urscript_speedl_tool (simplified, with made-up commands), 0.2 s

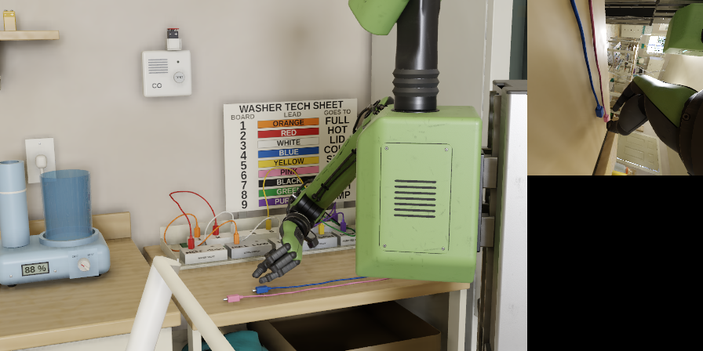R -11 504 1480, -79 53 -30, 35 -1 -94, 12, tips 14 28 124, 15 66 126, 6 43 74, -10 40 66. Base. Camera 542, 0 19 98, 100 1 0

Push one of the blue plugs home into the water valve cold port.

speedl(in_tool([0.062, -0.002, 0.012, 0.08, 0.21, -0.04]), a=5)
rq_move(224)
set_thumb([0.000, 0.000, 0.000])
set_index([0.000, 0.000, 0.000])
set_middle([0.000, 0.000, 0.000])
set_ring([0.000, 0.000, 0.000])
set_base([0.000, 0.000, 0.00])
